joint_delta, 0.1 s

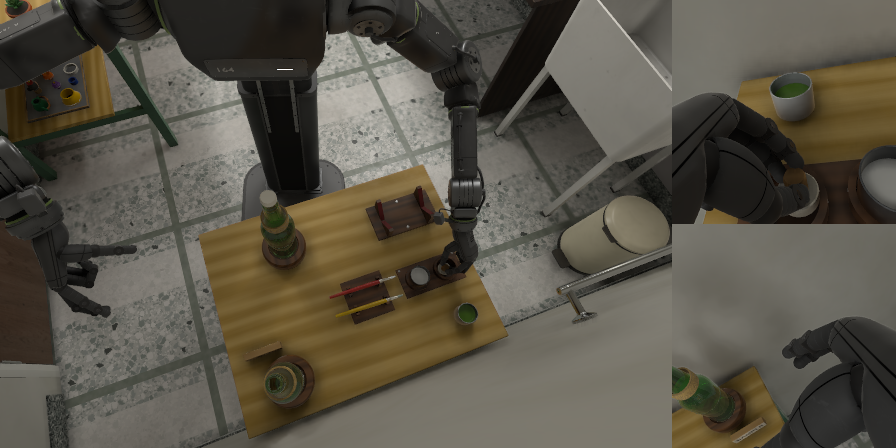R joints 80 64 -65 112 78 -65 99, 548 -188 422, 11 75 -66, 84 -42 -34, 81, tips 13 -11 103, 20 89 104, 5 90 105, -8 34 57, -17 33 51. L joints -19 48 1 94 35 -30 58, 443 433 48, 28 -37 -88, -79 -61 0, 9, tips 13 -28 104, 20 -49 105, 5 -49 105, -8 -35 47, -18 -35 43. Torso joints 819. Base. Camera 692 121 998, -36 3 -93, 3 100 2

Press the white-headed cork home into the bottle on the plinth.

R501500501500501499500500t500500500i500500500m500500500r499500498l500500500 L474546535576541440552491t501491498i499505498m500505498r500500500l500500500 T499 B500500500
